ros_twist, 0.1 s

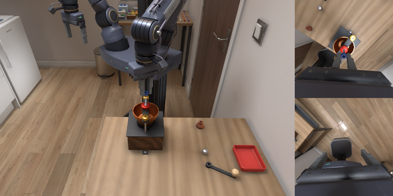R 367 -87 1129, 0 0 -100, 0 -100 0, 110. L 448 401 1068, 0 0 -100, 93 -37 0, 19. Base. Camera 924 778 1500, -63 -49 -61, -61 79 0

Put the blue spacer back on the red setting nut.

right_twist: {linear: {x: 0.000, y: 0.000, z: 0.000}, angular: {x: 0.00, y: 0.00, z: 0.00}}
right_gripper: {position: 0.110}
left_twist: {linear: {x: 0.001, y: -0.001, z: -0.066}, angular: {x: 0.00, y: 0.00, z: 0.00}}
left_gripper: {position: 0.010}
cmd_vel: {linear: {x: 0.000, y: 0.000}, angular: {z: 0.00}}
